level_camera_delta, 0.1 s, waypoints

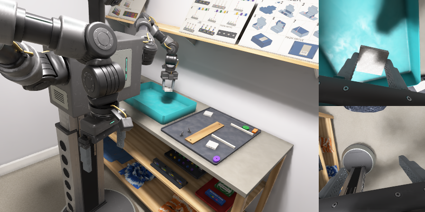R -109 387 474, 0 100 0, -53 0 -85, 110. L 112 585 1479, -1 100 1, 97 0 25, 55. Base. Camera 733, 4 44 90, 100 -9 0

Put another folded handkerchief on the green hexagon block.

R496498505499501500500 L496500504499500499495 B405494570
